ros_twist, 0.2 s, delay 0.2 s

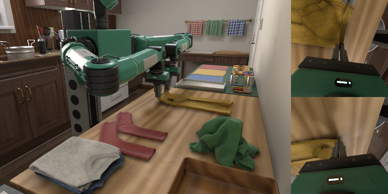R 419 -63 46, -2 22 -98, -100 0 2, 4. L 419 70 43, -2 -21 -98, -100 0 2, 6. Base. Camera 775 -951 352, -41 86 -32, 90 43 -1

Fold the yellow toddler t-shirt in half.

right_twist: {linear: {x: 0.035, y: -0.002, z: 0.089}, angular: {x: 0.02, y: 0.04, z: 0.00}}
right_gripper: {position: 0.002}
left_twist: {linear: {x: 0.040, y: 0.000, z: 0.087}, angular: {x: 0.03, y: 0.05, z: 0.00}}
left_gripper: {position: 0.001}
cmd_vel: {linear: {x: 0.000, y: 0.000}, angular: {z: 0.00}}
